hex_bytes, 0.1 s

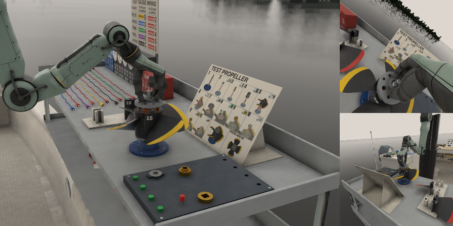R -70 379 1269, 0 100 3, 87 -2 49, 34, tips 19 28 149, 31 81 150, 8 80 150, -13 52 69. Base. Camera 1466, 0 33 94, 100 -1 0

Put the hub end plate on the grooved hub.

8007FA82C800800800D5A800800800800800800800800800800800800800800800
